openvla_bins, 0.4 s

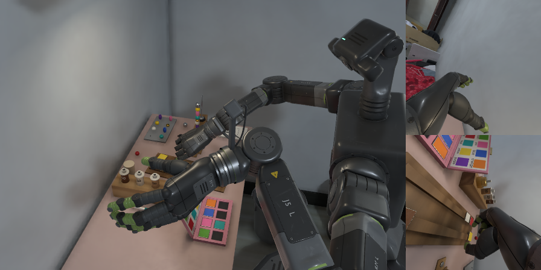R -70 70 1179, -52 36 78, -63 45 -63, 26, tips 15 18 124, 15 75 125, 6 44 74, -10 41 66, -21 40 59. L -116 81 563, -94 2 35, 28 -58 77, 96, tips 15 12 123, 21 -106 124, 4 -106 125, -13 -107 122, -28 -104 102. Base. Camera 824, 3 -80 -60

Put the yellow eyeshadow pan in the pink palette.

84 122 145 128 133 132 70 128 128 128 128 128 128 128 128 128 128 128 128 128 128 128 128 128 128 128 128 128 255 128 128 128 128 128 128 128 128 128 128 128 128 128 128 128 128 128 128
